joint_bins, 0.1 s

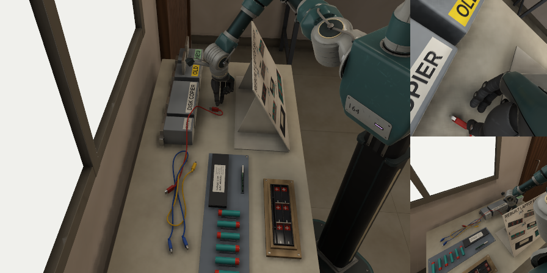R joints 64 111 -115 106 -106 56 -41, 139 -548 33, 19 30 -94, -70 -63 -34, 17, tips 15 31 124, 24 63 125, 7 63 126, -10 40 66, -21 39 60. Torso joints 742. Base. Camera 825 388 1012, -39 -58 -71, -83 55 1

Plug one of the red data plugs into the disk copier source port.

128 127 127 127 128 127 129 48 128 128 128 128 128 128 128 128 128 128 128 128 128 128 128 128 128 128 128
